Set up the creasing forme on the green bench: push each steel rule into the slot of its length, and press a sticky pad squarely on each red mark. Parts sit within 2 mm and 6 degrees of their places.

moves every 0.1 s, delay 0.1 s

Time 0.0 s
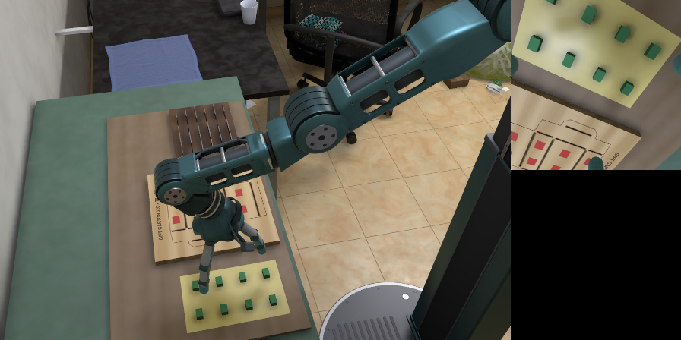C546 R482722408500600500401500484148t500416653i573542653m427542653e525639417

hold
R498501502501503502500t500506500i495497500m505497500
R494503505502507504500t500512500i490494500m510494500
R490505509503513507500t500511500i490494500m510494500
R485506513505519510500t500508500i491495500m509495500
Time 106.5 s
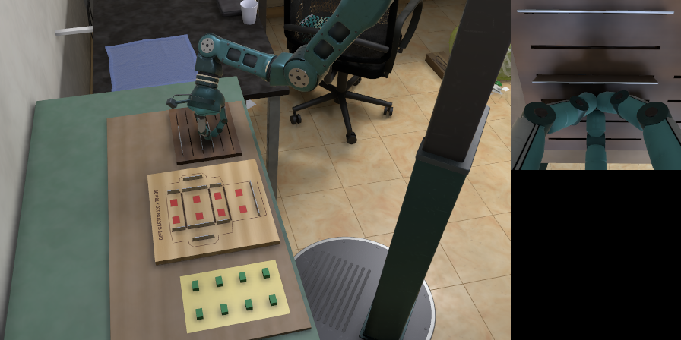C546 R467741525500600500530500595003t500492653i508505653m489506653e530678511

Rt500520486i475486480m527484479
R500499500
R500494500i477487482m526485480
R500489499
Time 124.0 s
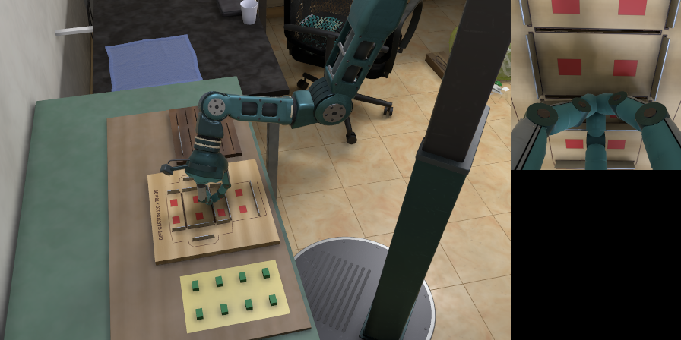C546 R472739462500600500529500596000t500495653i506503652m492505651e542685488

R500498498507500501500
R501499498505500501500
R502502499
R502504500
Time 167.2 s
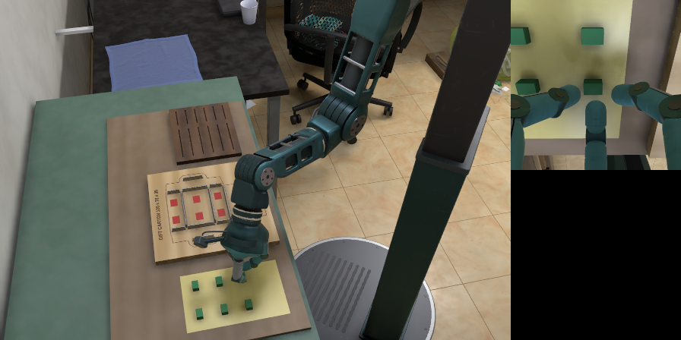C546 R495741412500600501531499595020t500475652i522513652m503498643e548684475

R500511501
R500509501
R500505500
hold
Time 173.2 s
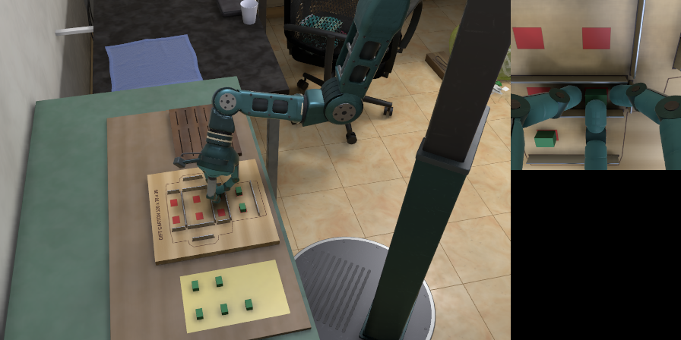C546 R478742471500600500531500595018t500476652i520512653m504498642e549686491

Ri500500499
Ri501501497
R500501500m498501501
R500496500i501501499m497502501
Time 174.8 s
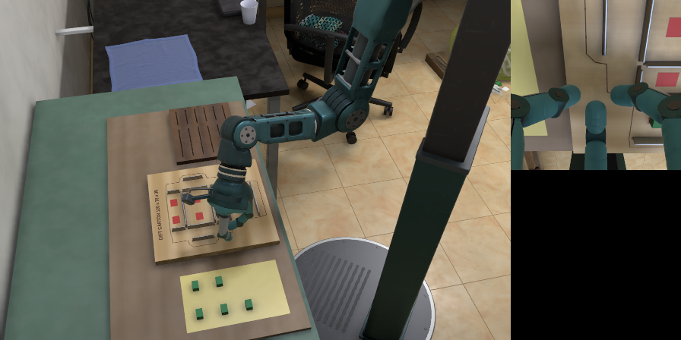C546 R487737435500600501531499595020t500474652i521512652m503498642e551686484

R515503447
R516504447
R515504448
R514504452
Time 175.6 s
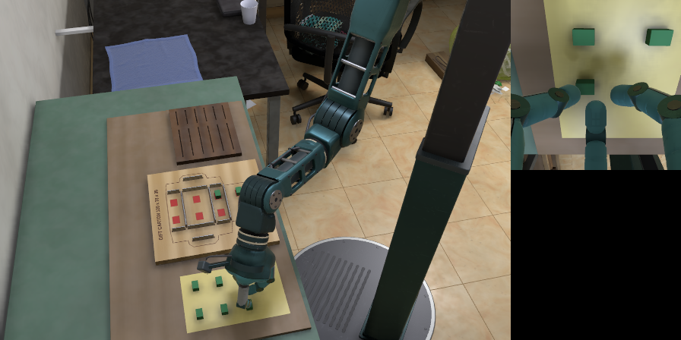C546 R498741396500600500530500595020t500474652i521512652m503498642e544681464

R501511497
R500512500
R500509500
R500505500
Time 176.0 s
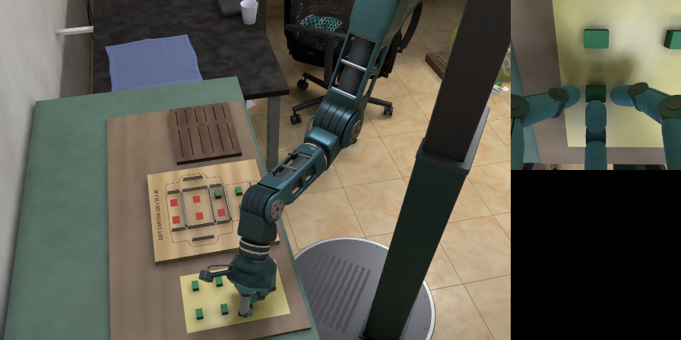C546 R498745395500600500530500595020t500474652i521512652m503498642e544680464

hold
hold
hold
Rt500508500i494497500
hold
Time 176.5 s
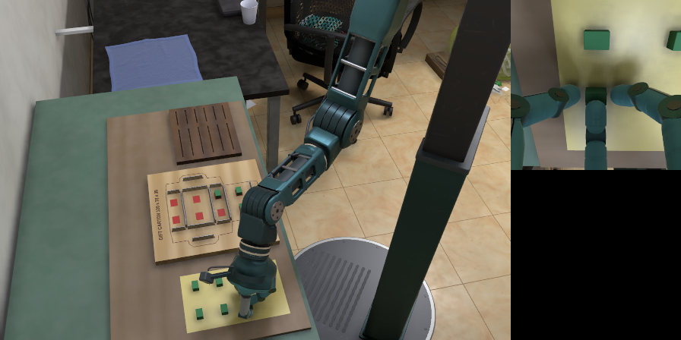C546 R498746395500600500530500595019t500475652i521512652m503498642e544680464

hold
Rt500503500
Rt500504499i496498499
Rt500505498i494497499
Rt500506498i493496499
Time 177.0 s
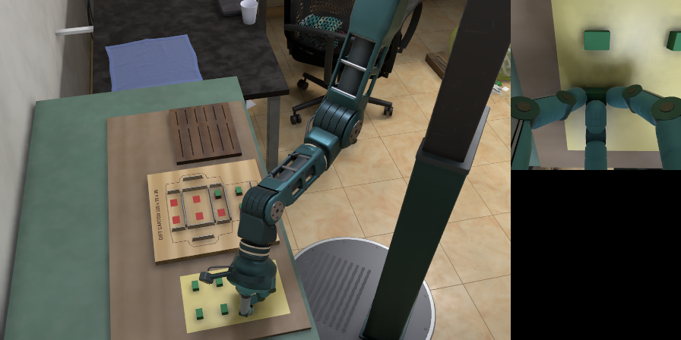C546 R498745395500600500530500595012t500481653i517510653m503498642e544680464

Rt500506497i492495498
Rt500507497i491495496
Rt500507496i490494494
hold
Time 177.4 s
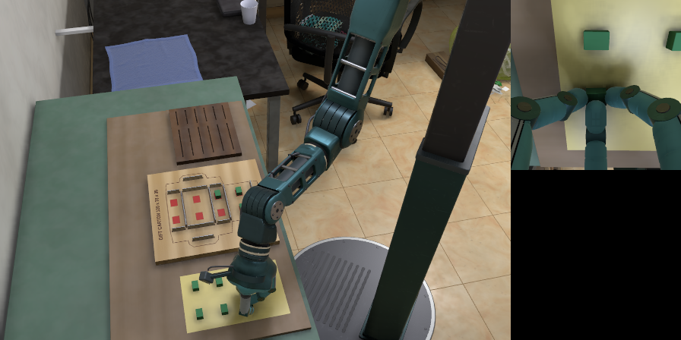C546 R498745395500600500530500595011t500482653i516509654m503498642e544680464

hold
R500495500
R500489501
R499483503
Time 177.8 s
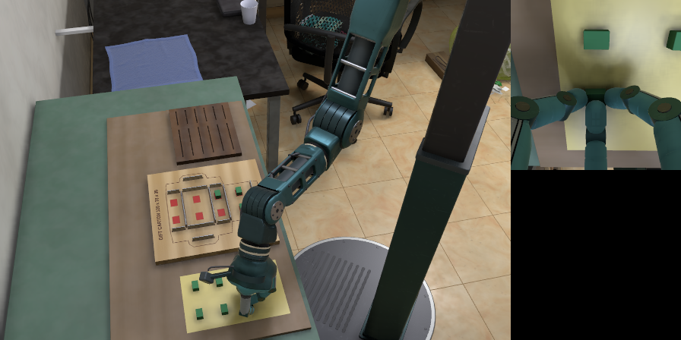C546 R498745395500600500530500595010t500482652i516509653m503498642e544680464

R498480507
R495485515
R492492525
R489496537
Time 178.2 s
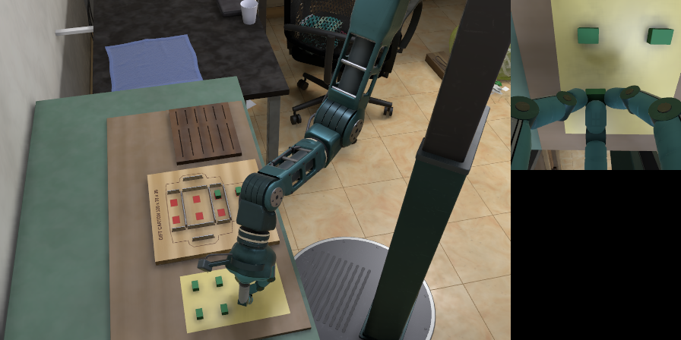C546 R497738399500600500530500595010t500482652i516509653m503498642e545682468

R486496546
R485496551
R484497552
R485499551
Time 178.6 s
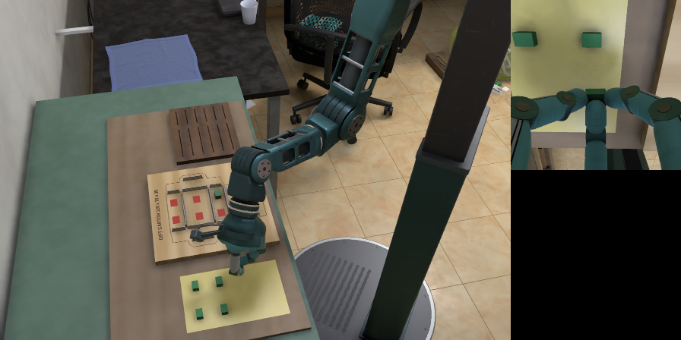C546 R492736419500600499530501595010t500482652i516509653m503498642e548685478

R485499550
R485500550
R485501550
R486502547
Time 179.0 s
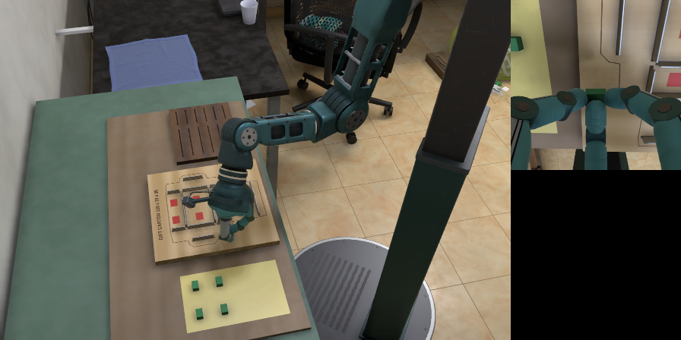C546 R486736440500600499530501595010t500482652i516509653m503498642e551686485

R487503542
R490503531
R493503520
R497506510
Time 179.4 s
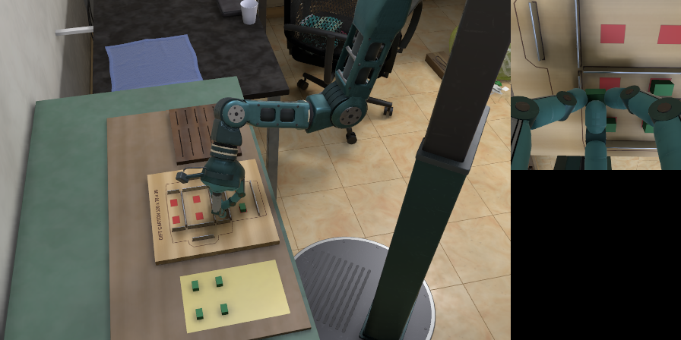C546 R481737455500600499530501595010t500482652i516509653m503498642e550686488

R499509503501501500500
R501508500
hold
hold
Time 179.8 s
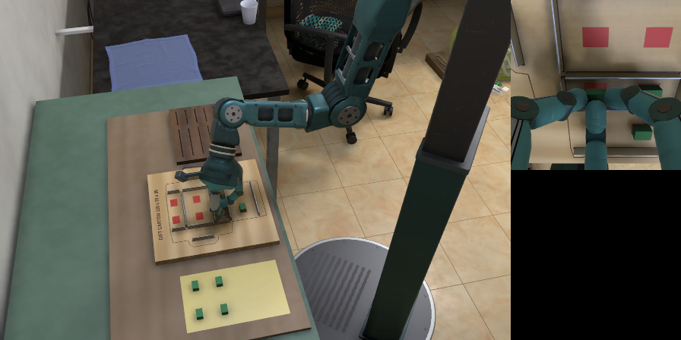C546 R481739457500600500531500595010t500482652i516509653m503498642e550686488

hold
R500502500500499500500
R500504500
R499505500
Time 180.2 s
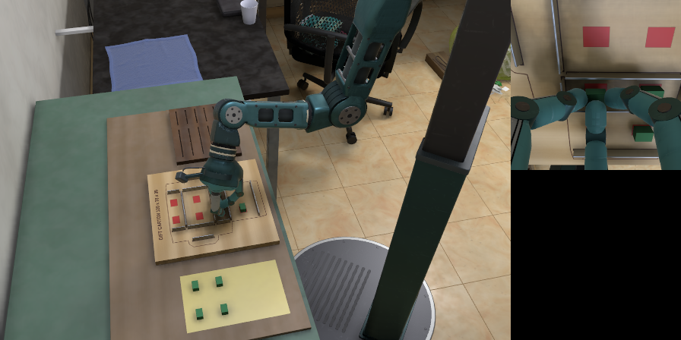C546 R481741457500600500530500595010t500482652i516509653m503498642e550686488

R500504500
R500503500
R500504500
hold
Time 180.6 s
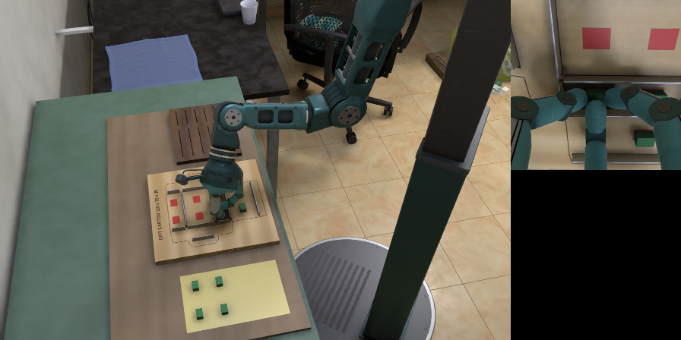C546 R481742457500600500530500595010t500482652i516509653m503498642e550686488

Rt500500501i499500500
hold
Rt500502501
Rt500491501i506503500
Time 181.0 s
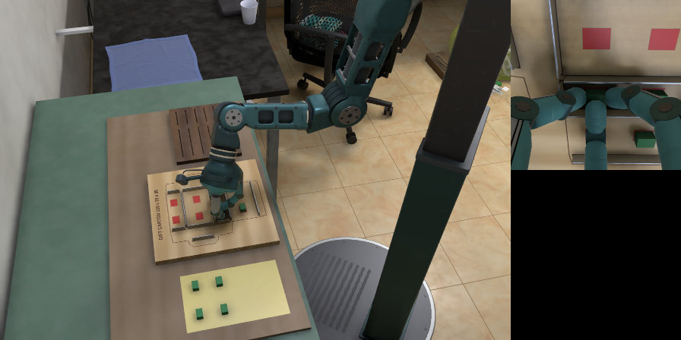C546 R481742457500600500530500595011t500481653i516509653m503498642e550686488

Rt500488499i507504499
Rt500491497
Rt500491497i503502500
R500501500t500494498i500500501m500500501
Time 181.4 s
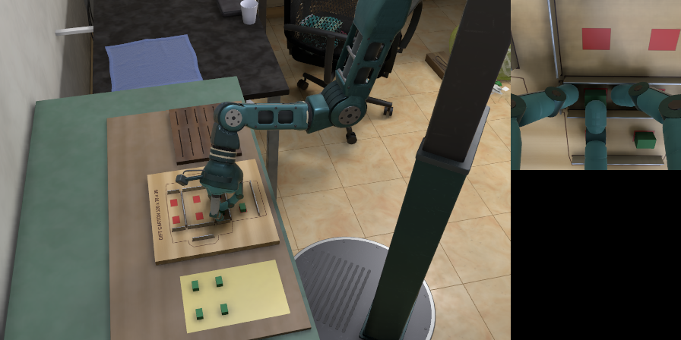C546 R481742457500600500530500595022t500472651i522513652m504498642e550686488

Rt500497501i499499501m500500502
Rt500500503i498499500m499501503
Rt500500503i497498500m498501503
Rt500499502i499499500m497502503
Rt500499501m496502503
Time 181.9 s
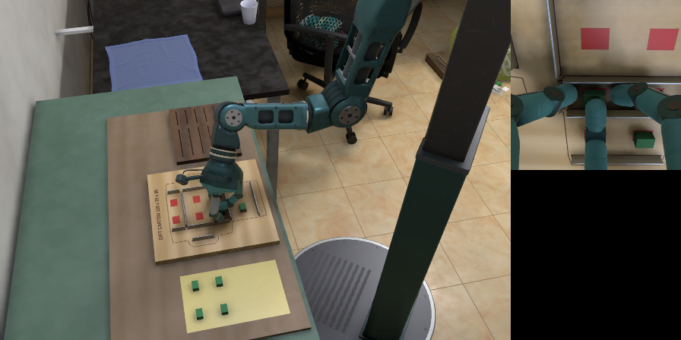C546 R481742457500600500530500595022t500472652i520512653m504498642e550686488

Rt500499501m495503503
Rm494503502
Rt500499501
R501500500m494503502
R501496500t500499501m496502503
R501491499m499501503
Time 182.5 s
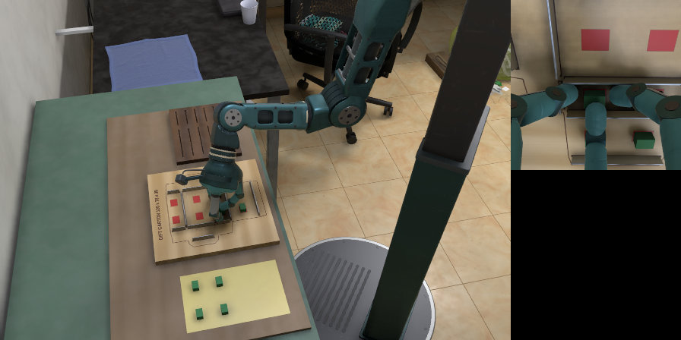C546 R481742457500600500530500595018t500472653i520512653m500500643e550686488

R500487496t500500501m503498500
R500486492t500500501m504498498
R500490483i501501500m503498498
R501495473
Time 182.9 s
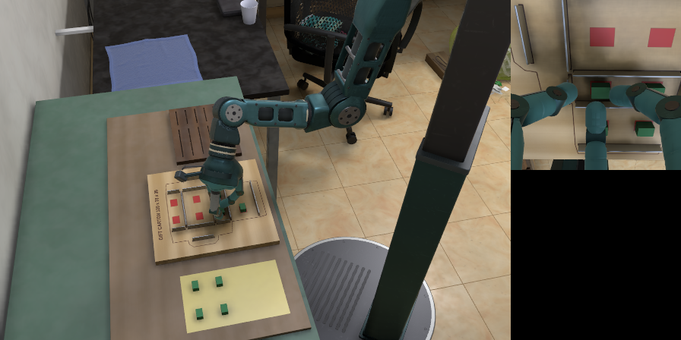C546 R481737455500600500530500595020t500471654i520512653m502499644e550686488

R502500460m501499499
R502501449
R502502443
R502504442
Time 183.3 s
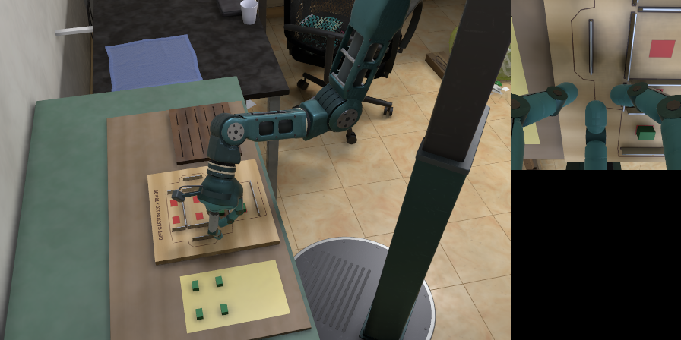C546 R481737437500600501530499595022t500471654i521512653m503498643e546685483

R502507443
R502508446
R502507459
R501506474
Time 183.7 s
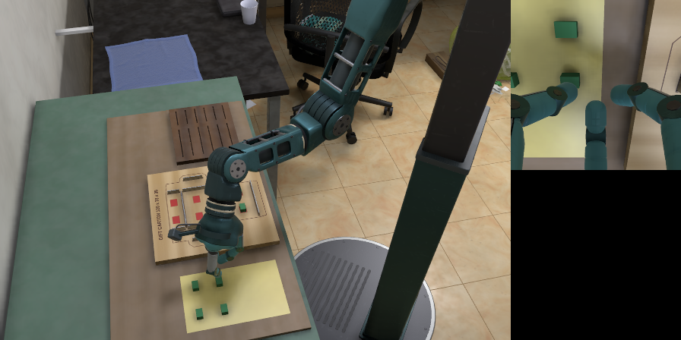C546 R482740414500600501530499595022t500471654i521512653m503498643e540681472

R500509489
R500512497
R500512501
R500509501
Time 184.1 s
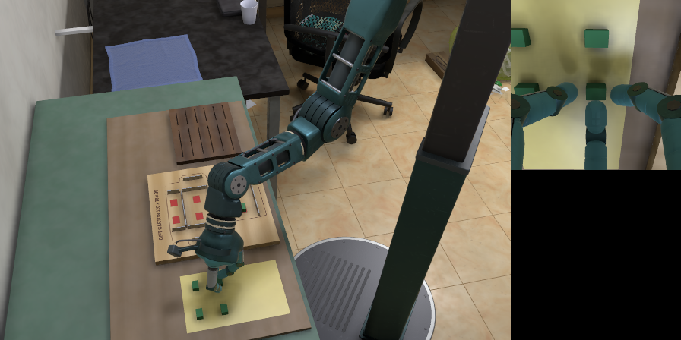C546 R482744409500600500530500595022t500471654i521512653m503498643e537680468

hold
hold
hold
Rt500509499i494497500
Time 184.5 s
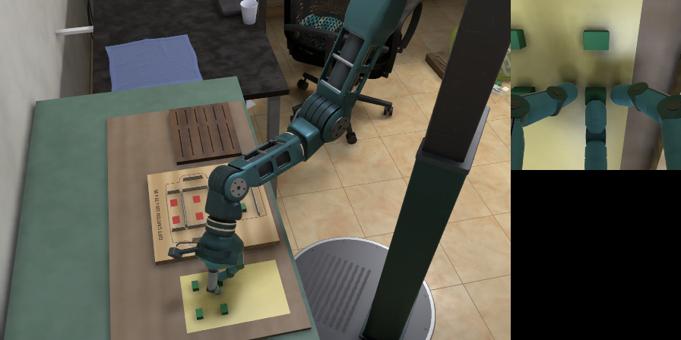C546 R482745409500600500530500595022t500471654i521512653m503498643e537680468

Rt500510499
Rt500508499
hold
Rt500505498i498499499
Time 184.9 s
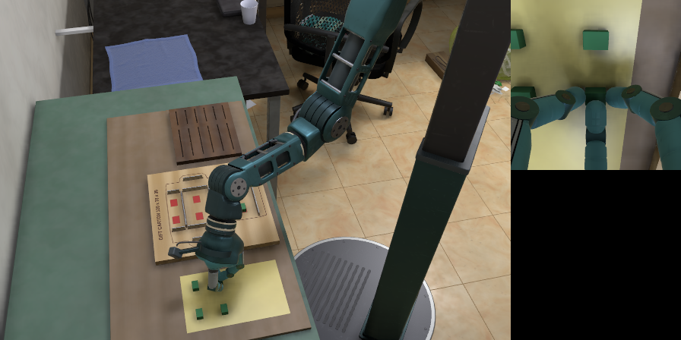C546 R482745410500600500530500595012t500480653i517510653m503498643e537680468

Rt500506497i496498498
Rt500507497i495497498
Rt500507497i493496497
Ri492495497
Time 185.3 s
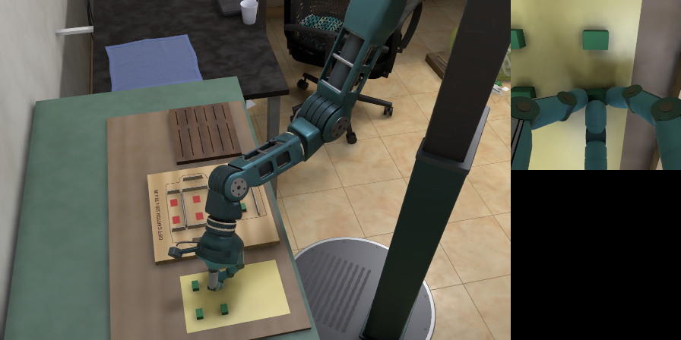C546 R482745410500600500530500595011t500483652i517510653m503498643e538680468

Ri490494496
hold
hold
R500496500
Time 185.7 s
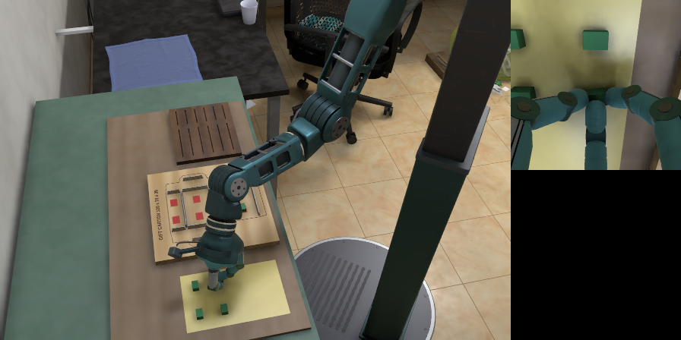C546 R482745410500600500530500595010t500483652i517510653m503498643e537680468

R500490500
R499483503
R498480507
R495485515
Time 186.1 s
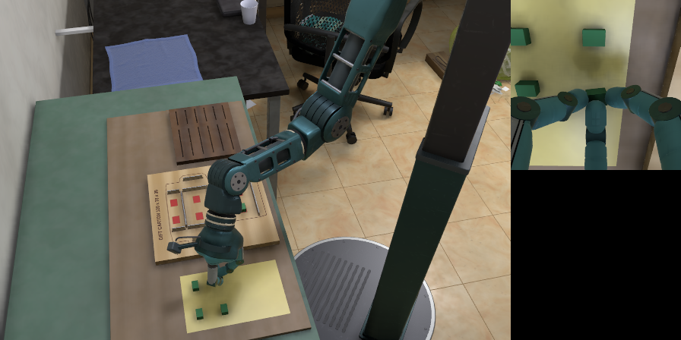C546 R481739411500600500530500595010t500483652i517510653m503498643e538680469

R493492523
R489496535
R487496543500500500500
R485496547
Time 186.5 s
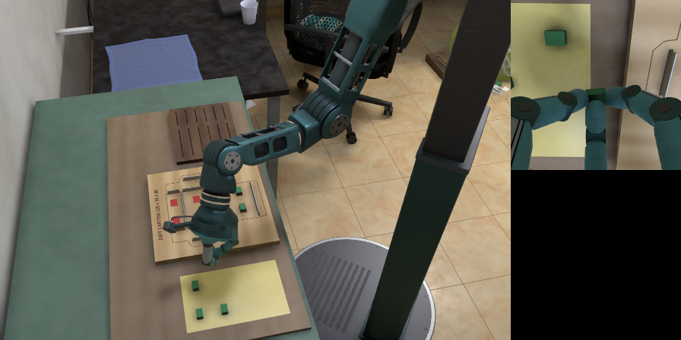C546 R477737424500600500530500595010t500483652i517510653m503498643e539682475

R485497548
R485498548
R485500548
R485500548
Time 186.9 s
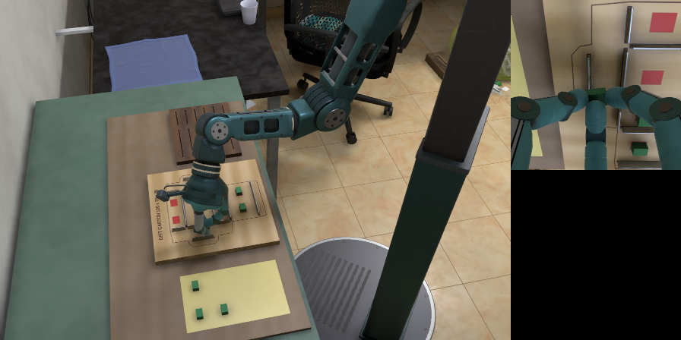C546 R472736442500600499530501595010t500483652i517510653m503498643e539683481

R485501547
R487502544
R488502539
R491502529
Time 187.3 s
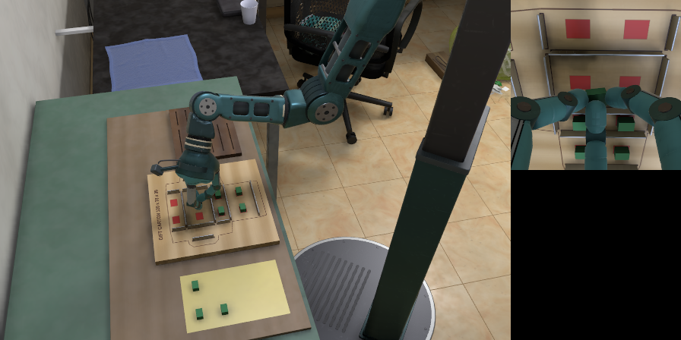C546 R467736461500600499530501595010t500483652i517510653m503498643e538683487

R493503519
R497507510
R499510503
R500507500
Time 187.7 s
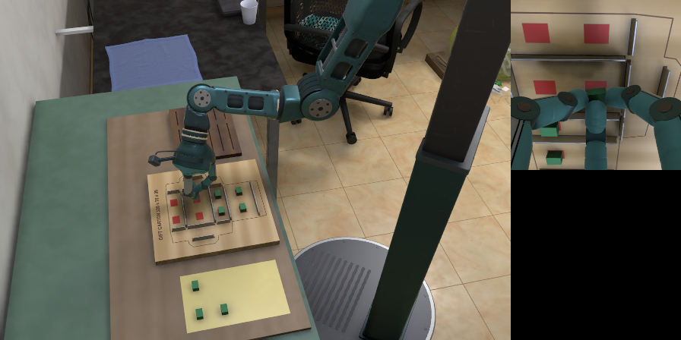C546 R464738468500600500530500595010t500483652i517510653m503498643e535682489

hold
R500500500
hold
R500500500500501500500
R500502499500504500500
R501504499500506500500
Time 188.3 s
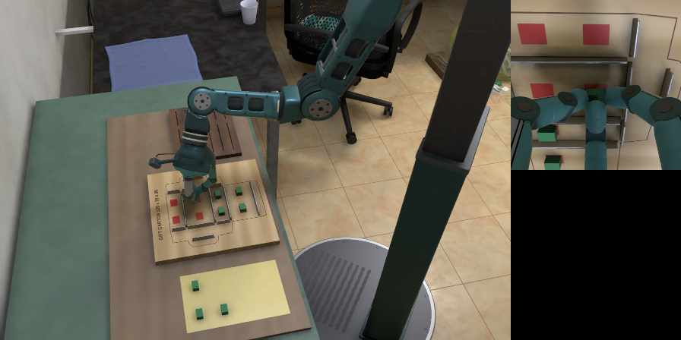C546 R464740468500600500530500595010t500483652i517510653m503498643e536682489

R501505500
R501504500
R500504500
R500504500
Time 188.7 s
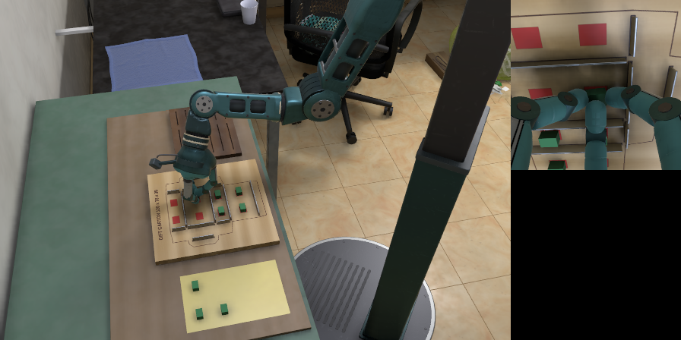C546 R465741468500600500536500593010t500483652i517510653m503498643e537683489

R500504500
Rt500499501i498499499
Rt500498501i497499498
Ri496498498
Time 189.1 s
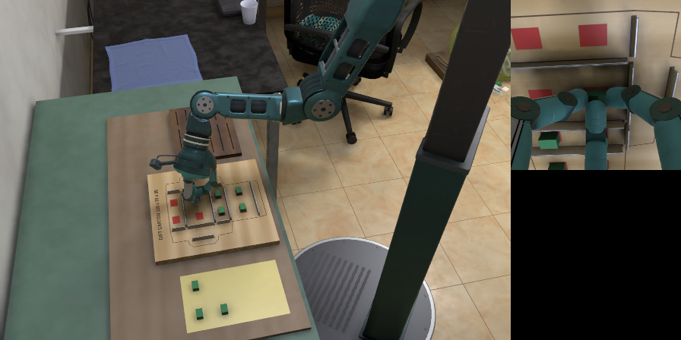C546 R465742468499600500535500593011t500482653i517510653m503498643e537683489

Rt500490500i504502499
Rt500489499i508504499
Rt500489498
Rt500498500i505503501
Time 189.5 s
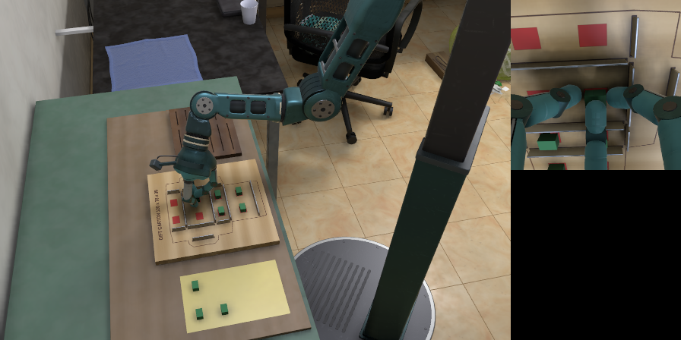C546 R465742468500600500535500593019t500473653i519511652m504498642e537683489

Rt500503501i503502503m500500501
Rt500505501i500500503m499500502
Ri499499502
Ri500500503m499501502
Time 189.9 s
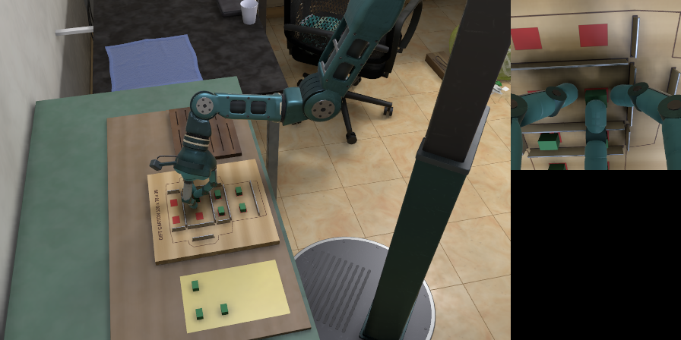C546 R465742468500600500535500593021t500473653i521512653m504498642e537683489

Rm498501502
Ri502501501
Ri504502500m498501501
Ri506503499m498501500
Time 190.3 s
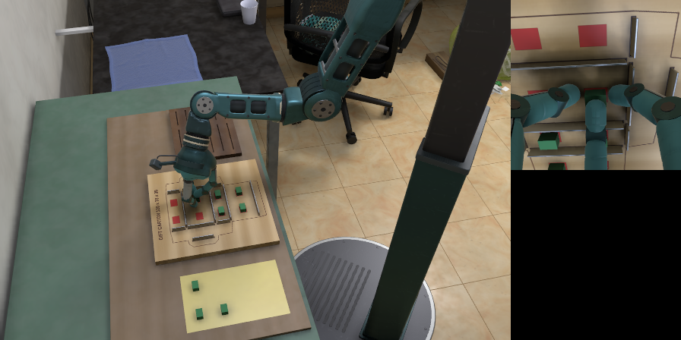C546 R464742468499600500536500593019t500474653i520512654m504498643e537683489

Ri507504499m498501500
R500501500i507504498m498501500
R500496500
R500490500i506503502
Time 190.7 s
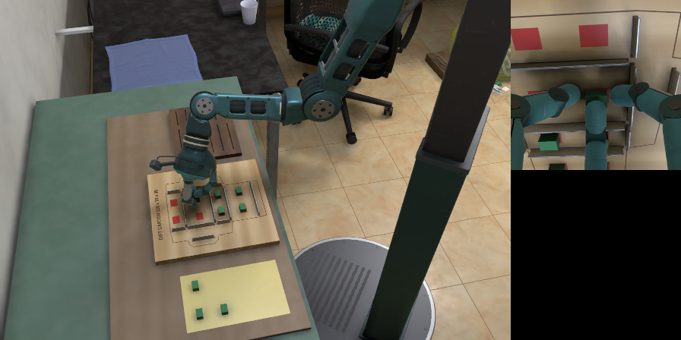C546 R465742467500600500535500593020t500474653i522513651m503498642e537683489

R501487498i501501503m500500501
R502487494i497498502m501499500
R505491484i495497500
R508496473
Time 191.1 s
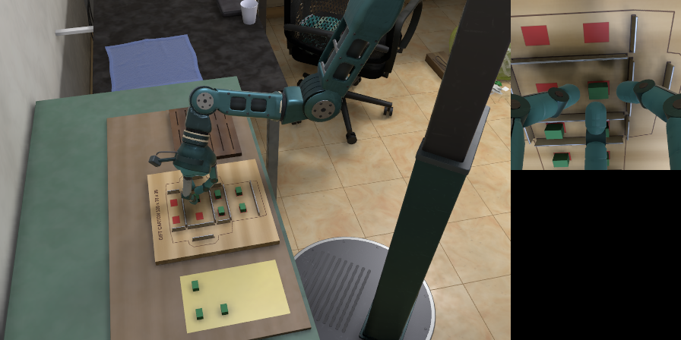C546 R465738467500600500535500594023t500474653i526515654m502499643e537683489

R511499462500499500500t500501500
R513499453
R515500448500499500500
R516501447500499500500
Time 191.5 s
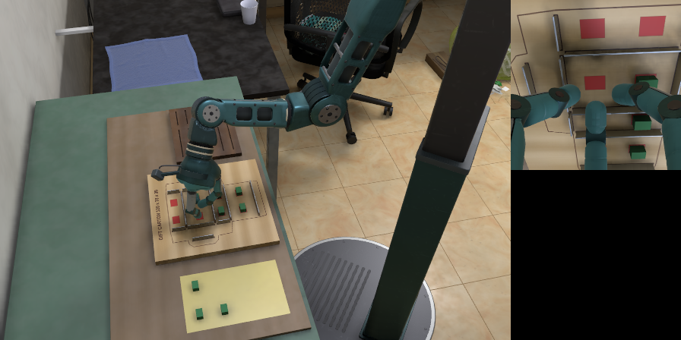C546 R470736449500600500535500594020t500475653i523513653m503498642e539683483

R516501447
R516501448499499500500
R516503447
R515504447499499500500
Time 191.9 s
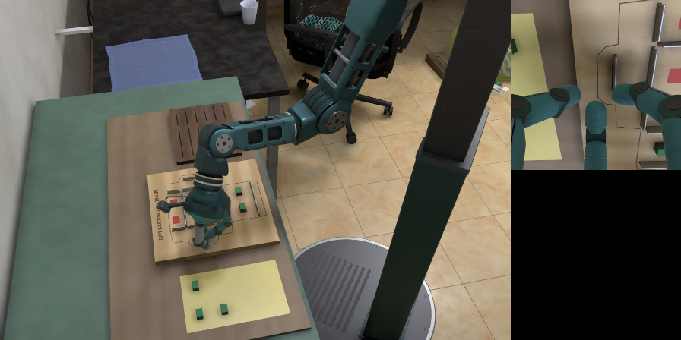C546 R475737429500600500533500594020t500475653i523513653m503498642e539682477

R515504447
R515504448499499500500
R515505452
R513505458500499500500
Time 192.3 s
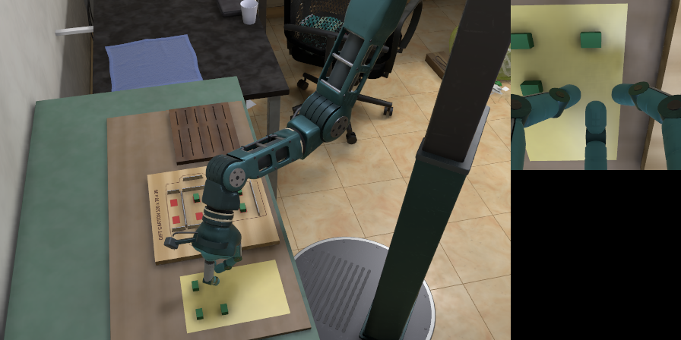C546 R481739407500600500532500595020t500475653i523513653m503498642e537679467

R510504468
R506503478499499501500
R503508490
R501512498
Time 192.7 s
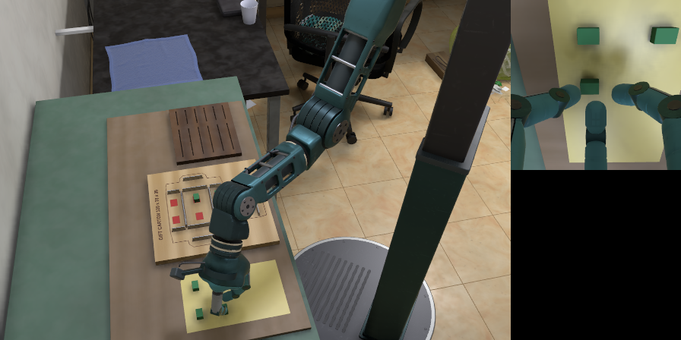C546 R485741393500600500531500595020t500475653i523513653m503498642e535675458

R500511501
R500508500
R500505500
hold
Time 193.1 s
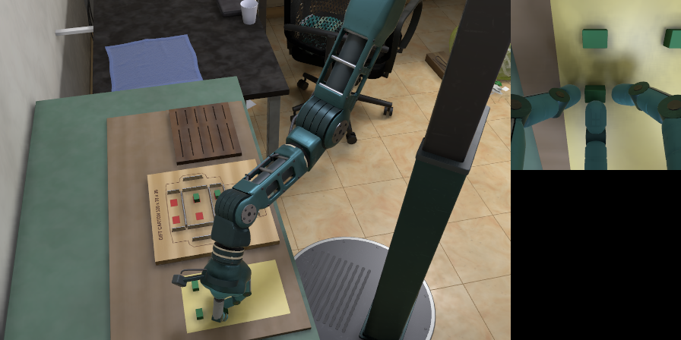C546 R486745392500600500531500595020t500475653i523513653m503498642e535674457

hold
hold
Rt500507500i493496500
hold
Ri494497499
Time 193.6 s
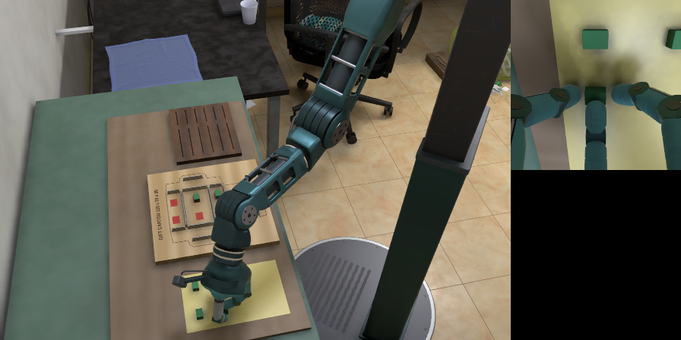C546 R486745392499600500531500595018t500477653i521512653m503498642e535674457

Rt500504499
Rt500505498i497498498
Rt500506498i495497498
Rt500506497i494496497
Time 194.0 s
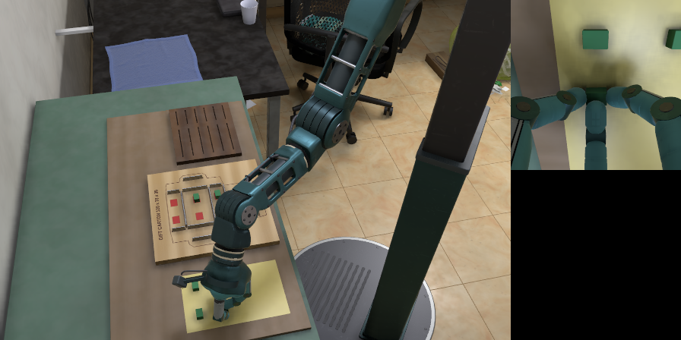C546 R486746392499600500531500595012t500481653i517510653m503498642e535674457

Rt500506497i492495497
Ri490494496
Ri489494496
hold
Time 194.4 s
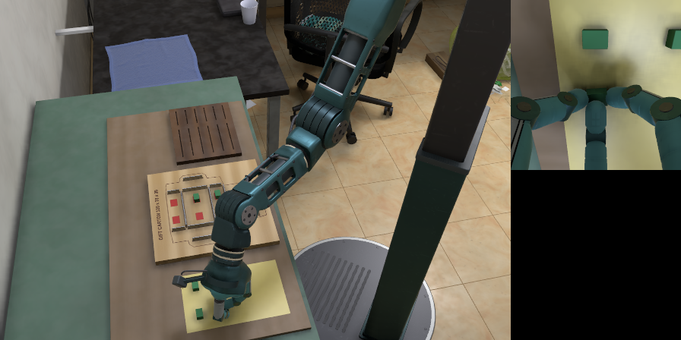C546 R486746392499600500531500595010t500483652i517510653m503498642e535674457

hold
R500495500
R500489500500500499500
R499483503
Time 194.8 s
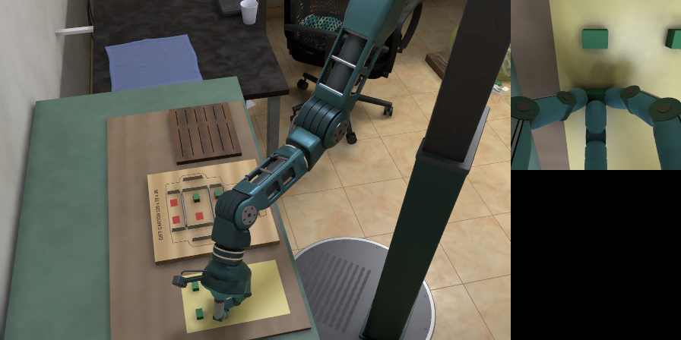C546 R486745392500600500531500595010t500482652i516509653m503498642e535674457

R498481507
R495485516
R492492525
R489496537
